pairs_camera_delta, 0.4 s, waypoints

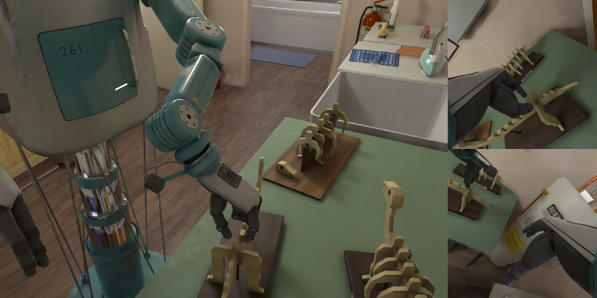R -278 121 462, 0 85 53, 76 34 -55, 96, tips 15 -12 123, 21 106 124, 4 106 125. L 23 150 606, 3 85 53, -96 -12 25, 9, tips 16 -30 124, 16 -63 125, 6 -45 62. Base. Camera 1446, 0 -85 -53

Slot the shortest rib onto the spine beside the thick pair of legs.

R: position x=+0 y=+0 z=+0 | L: position x=+33 y=-66 z=+28 rotation rx=+0.4 ry=+0.4 rz=+0.8 grip=+7 thumb thumb_x=+0 thumb_y=+5 thumb_z=+0 index index_x=+0 index_y=-5 index_z=+0 middle middle_x=+0 middle_y=+2 middle_z=+9 | base forward=+0 left=+0 turn_left=+0.0
